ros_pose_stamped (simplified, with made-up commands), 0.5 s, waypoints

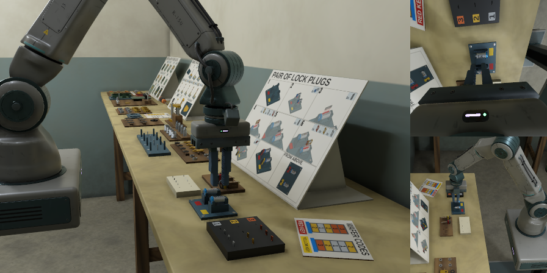R 451 -192 66, 0 1 -100, -100 -1 0, 12. Camera 205 -948 331, 27 94 -22, 96 -27 0
pose: {position: {x: 0.4509, y: -0.1917, z: 0.0659}, orientation: {x: -0.710, y: 0.704, z: 0.004, w: 0.002}}
gripper: {position: 0.0124}

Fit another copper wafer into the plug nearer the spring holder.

pose: {position: {x: 0.4789, y: -0.3195, z: 0.0634}, orientation: {x: -0.710, y: 0.704, z: 0.001, w: 0.004}}
